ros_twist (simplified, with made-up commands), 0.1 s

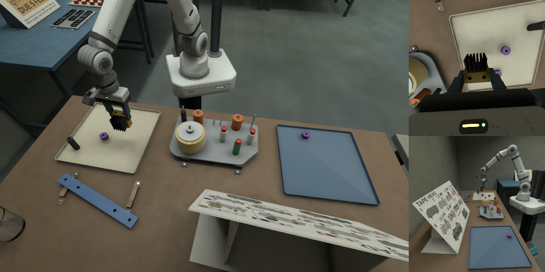R 404 -352 167, 0 -1 -100, -46 -89 0, 54. Base. Camera 980 -186 721, -59 16 -79, 24 97 2

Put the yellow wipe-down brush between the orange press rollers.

twist: {linear: {x: 0.008, y: 0.164, z: 0.029}, angular: {x: 0.00, y: -0.01, z: 1.44}}
gripper: {position: 0.044}
cmd_vel: {linear: {x: 0.000, y: 0.000}, angular: {z: 0.00}}
